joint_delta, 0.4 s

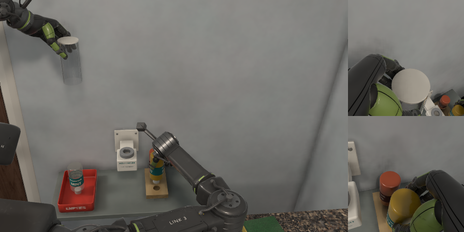R joints 83 62 -84 101 -122 58 -99, 582 -284 143, 17 37 -91, 90 -44 -1, 42, tips 15 17 124, 21 75 126, 4 74 125, -12 68 122, -27 70 109. L joints 122 14 -70 56 -89 81 -117, 566 -11 540, 2 -58 -82, -100 -4 1, 51, tips 15 -13 124, 21 -79 125, 3 -78 125, -13 -70 121, -27 -72 109. Torso joints 315. Camera -377 -402 926, 85 6 -52, 10 -99 4

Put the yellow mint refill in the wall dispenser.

R614463515459642563367485t502516498i499489498m500495499r500500500l500500500 L503497500493502501496486t503463490i500524495m501515496r500501500l500500500 T498
